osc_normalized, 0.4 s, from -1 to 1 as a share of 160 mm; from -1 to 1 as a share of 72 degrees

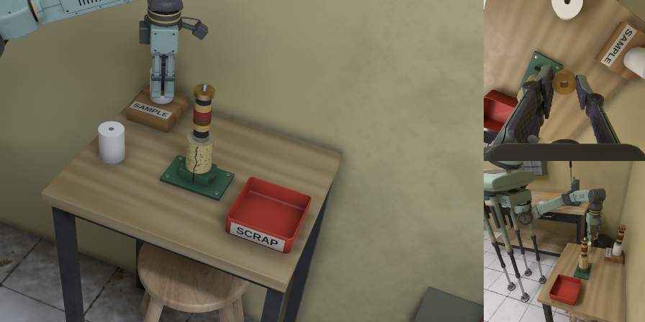R 772 43 197, 0 0 -100, 72 69 0, 30. Camera -56 -686 920, 66 41 -64, 59 -80 10

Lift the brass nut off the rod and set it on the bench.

[-0.001, 0.150, -0.536, 0.001, -0.001, -0.283, 0.64]
